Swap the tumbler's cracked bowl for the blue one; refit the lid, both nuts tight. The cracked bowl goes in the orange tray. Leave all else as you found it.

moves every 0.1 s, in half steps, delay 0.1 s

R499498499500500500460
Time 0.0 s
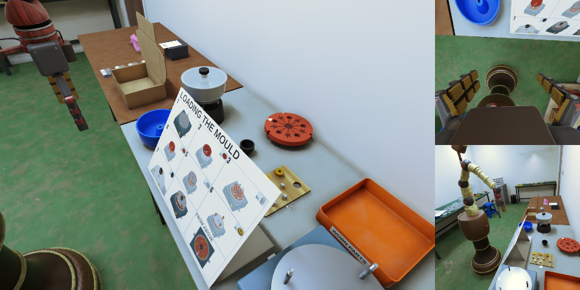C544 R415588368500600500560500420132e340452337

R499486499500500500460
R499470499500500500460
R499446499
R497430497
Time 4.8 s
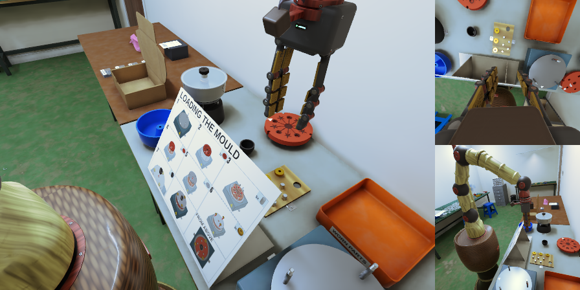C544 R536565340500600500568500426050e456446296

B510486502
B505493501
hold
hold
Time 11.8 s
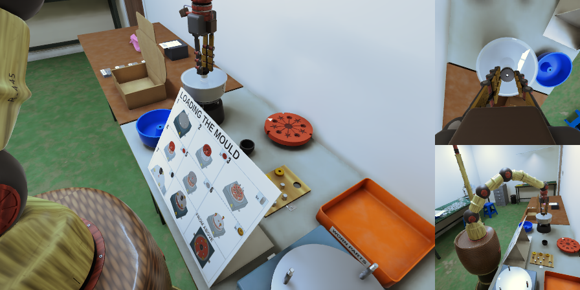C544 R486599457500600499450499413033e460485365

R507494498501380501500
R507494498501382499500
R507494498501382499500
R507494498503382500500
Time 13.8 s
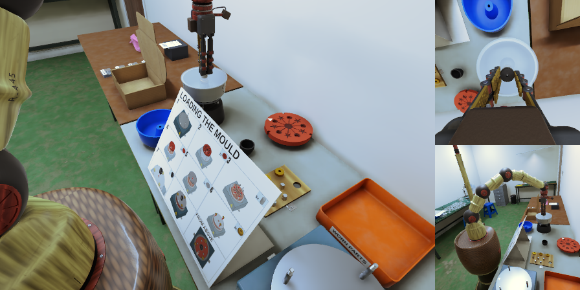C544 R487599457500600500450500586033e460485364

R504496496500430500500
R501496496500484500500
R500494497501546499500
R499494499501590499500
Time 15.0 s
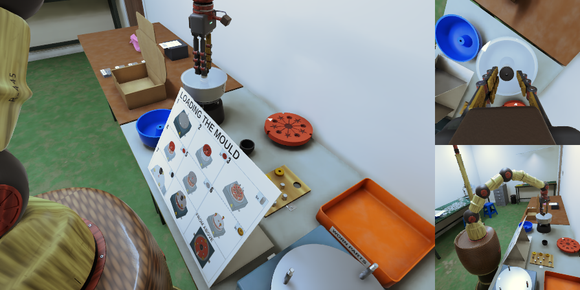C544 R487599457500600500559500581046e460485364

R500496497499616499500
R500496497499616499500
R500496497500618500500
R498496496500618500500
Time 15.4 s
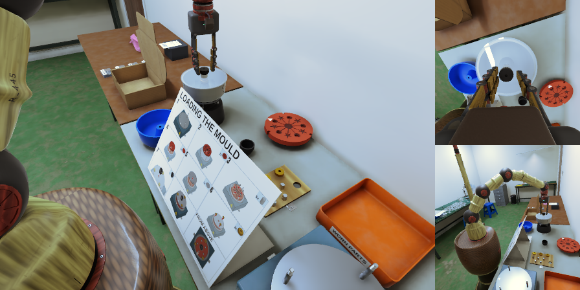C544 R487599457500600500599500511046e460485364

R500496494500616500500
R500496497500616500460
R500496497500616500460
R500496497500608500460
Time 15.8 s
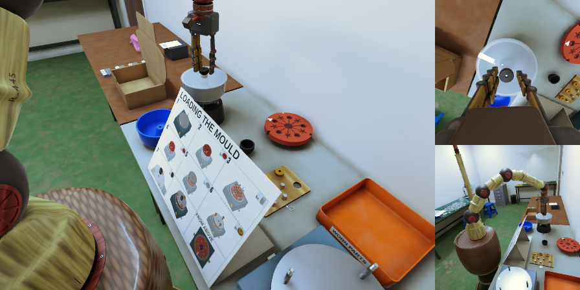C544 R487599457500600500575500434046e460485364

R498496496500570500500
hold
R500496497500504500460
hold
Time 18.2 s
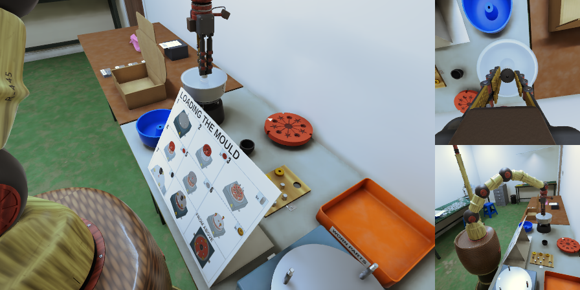C544 R486598456499600500441500581034e460485364

R504496498501432499500
R503496497500486500500
R498496496500546500500
R497496497501590499500
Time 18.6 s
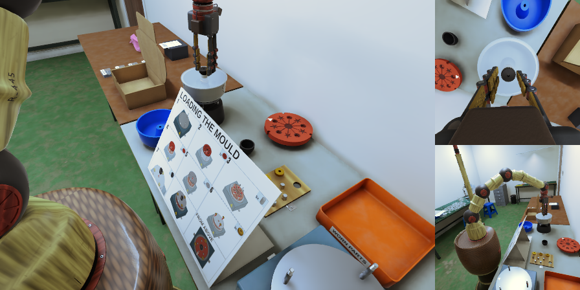C544 R487598456500600500415500553046e460485364

R497496497501612499500
R498496496500618500500
R501496496500618500500
R501496496500616500500
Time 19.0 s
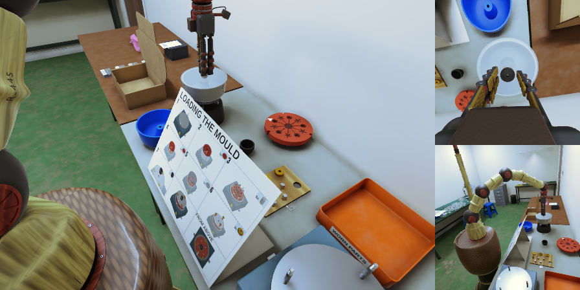C544 R487598456500600500471500596046e460485364

R500496497500616500500
R500496497500616500500
R500496497500616500500
R498496496500618500500
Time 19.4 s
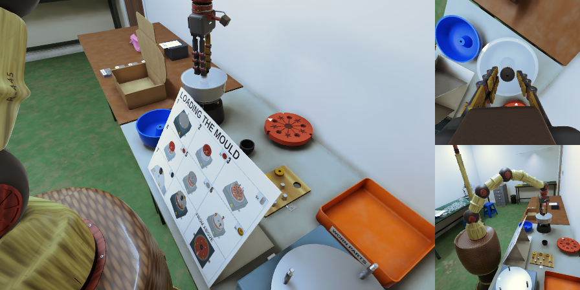C544 R487599456500600500551500586046e460485364

R498496496500618500500
R500494497500616500500
R500494497500616500500
R500496497500616500500
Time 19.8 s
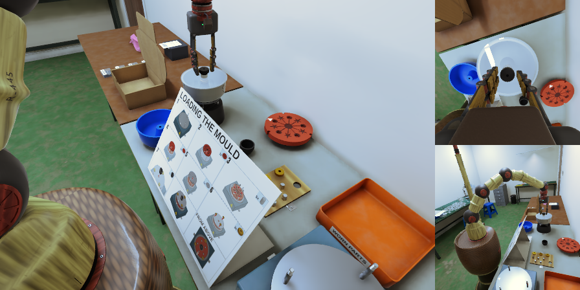C544 R487599456500600500598500520046e460485364

R500498497500616500500
R500496497500616500500
R498496496500618500500
R500496494500618500500
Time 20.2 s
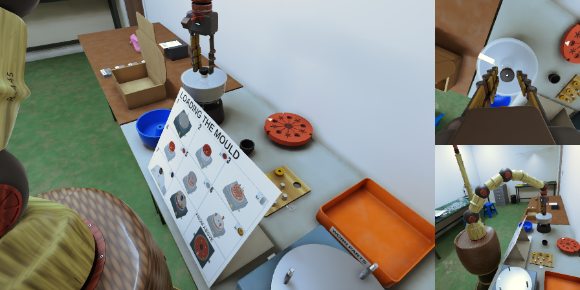C544 R487599457500600500581500441046e460485364

R501496496500616500500
R500496497500616500500
R500496497500616500500
R498496496500616500500
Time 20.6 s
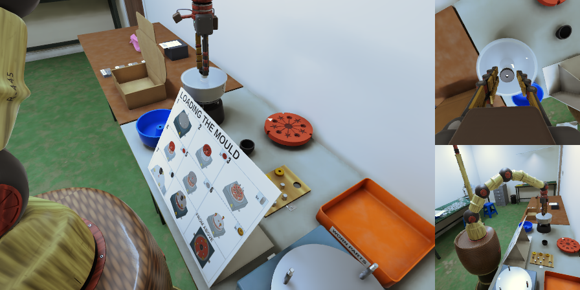C544 R487598456500600500511500401046e460485364

R500496497500616500500
R500496497501618499500
R500496497501618499500
R498496496500616500460
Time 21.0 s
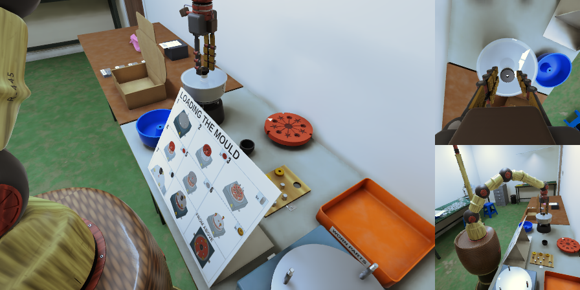C544 R487599456500600500426500433046e460485364

R498496496500616500460
R500496497500608500460
R500496497500570500500
R500494497500528500460
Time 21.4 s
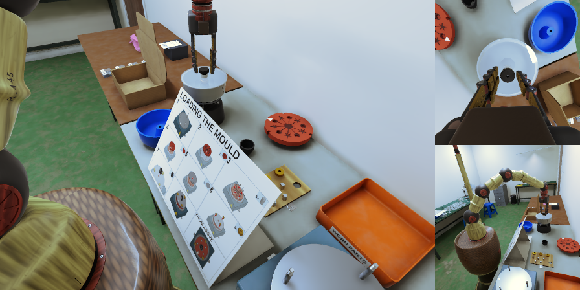C544 R487599456500600500400500497041e460485364

R500494497501506499465
Re505506513
hold
hold
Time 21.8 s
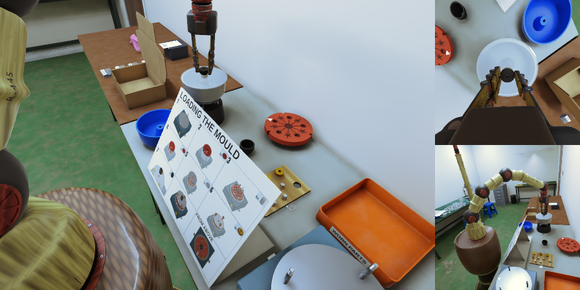C544 R487599456500600500400500510034e460485364

hold
R503494497500452500500
R503494497500406500500
R501494499501384499500
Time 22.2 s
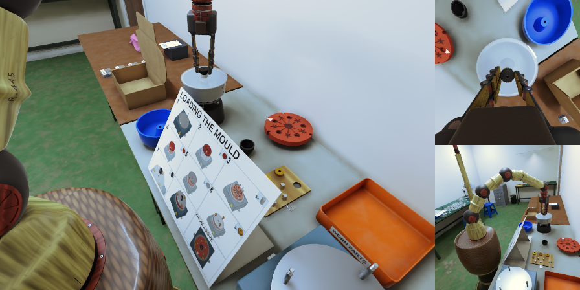C544 R487599456500600500400500499033e460485364

R500494497500382500500
R500494497501382501500
R500494497501382501500
R500494497501382501500
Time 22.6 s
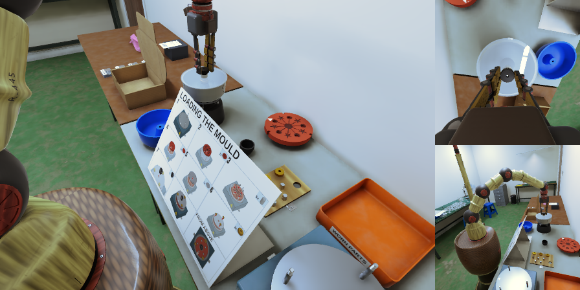C544 R487599456500600500434500425033e460485364

R500494497500382500500
R498494496500382500500
R498494496501382501500
R498494496501382501500
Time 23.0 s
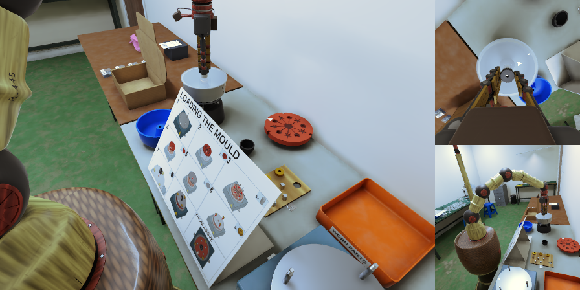C544 R487599457500600500511500401033e460485364

R500494494501384501500
R500494494501384501500
R500494494501382501500
R500494494500382503500
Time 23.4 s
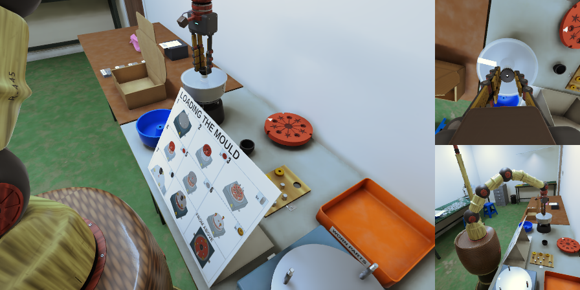C544 R487598457501600500587500450033e459484364

R500494494499382501500
R500494494499382501500
R501494493499382501500
R501494493499384501500
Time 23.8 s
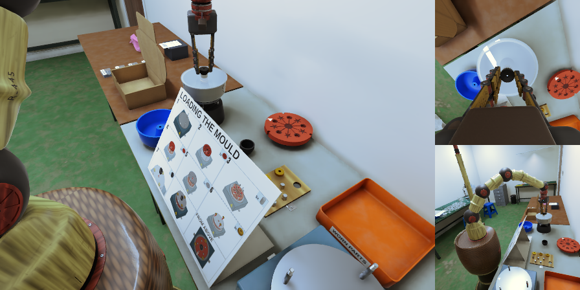C544 R487598457501600500595499532033e459484364

R501494493499384501500
R501494493499382501500
R503494494499382501500
R503494494499382501500
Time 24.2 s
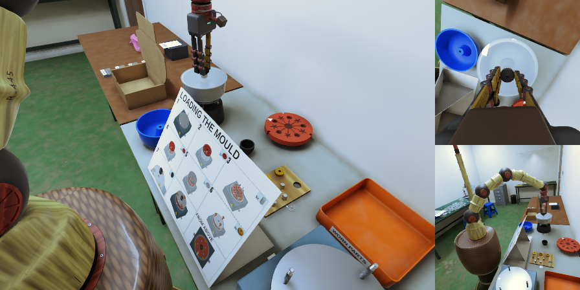C544 R486598457500600501549499587033e459484364

R503494494500384500500
R503494494499384499500
R503494494499382499512
R504494496500382500500
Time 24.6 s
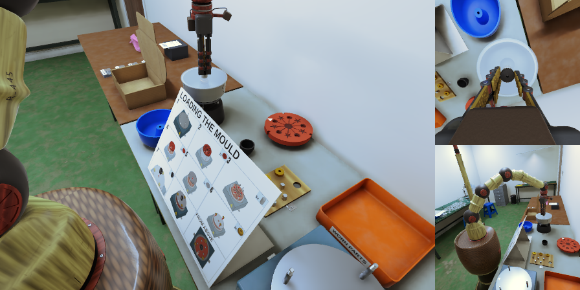C544 R486598457500600500459500591033e460485364

R503494497500390500500
R503494497501432499500
R500498494500486500500
R498498496500546500500
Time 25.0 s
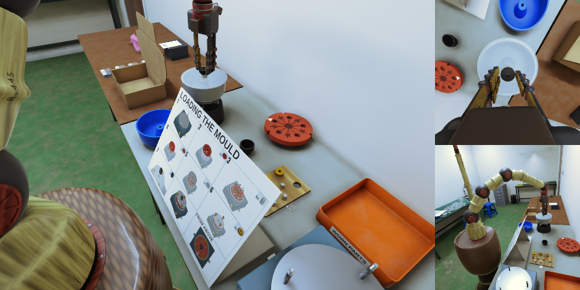C544 R487598457500600500414500552043e460485364

R500498497499590499500
R500496497499612499500
R498496496500618500500
R498496496500618500500
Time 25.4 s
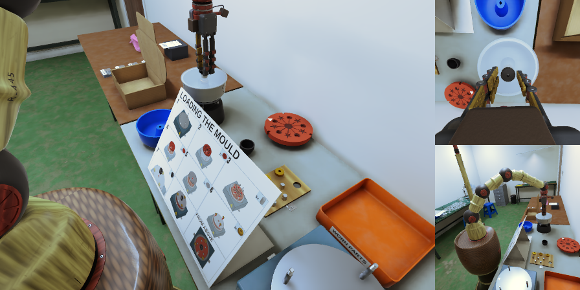C544 R487598456500600500460500592046e460485364

R498496496500616500500
R500496497500616500500
R500496497500616500500
R501496496499618499500
